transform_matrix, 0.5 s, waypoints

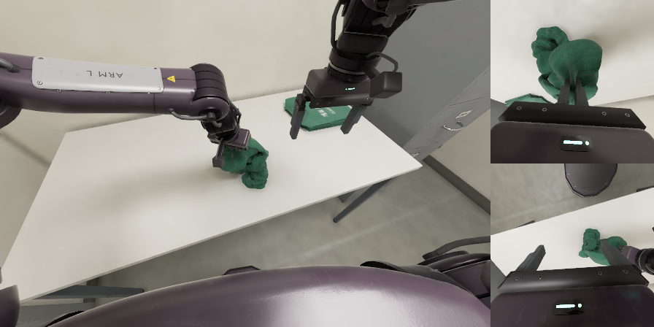R 389 -215 360, 0 0 -100, 0 100 0, 110. L 520 -34 190, 38 -18 -91, 42 91 0, 9. Base. Head -8 52. Camera 129 -12 608, 61 -8 -79, -14 -99 0
right matrix: -1.000 0.000 -0.002 0.389 0.000 1.000 0.001 -0.215 0.002 0.001 -1.000 0.360; gripper: 0.110
left matrix: -0.822 0.425 0.380 0.520 0.387 0.905 -0.176 -0.034 -0.419 0.002 -0.908 0.190; gripper: 0.009
base: 0.000 0.000 0.000
head: -0.140 0.909

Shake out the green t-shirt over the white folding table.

right matrix: -1.000 0.000 -0.001 0.389 0.000 1.000 0.000 -0.215 0.001 0.000 -1.000 0.360
left matrix: -0.769 0.425 0.478 0.522 0.360 0.905 -0.225 -0.027 -0.528 -0.001 -0.849 0.305; gripper: 0.005
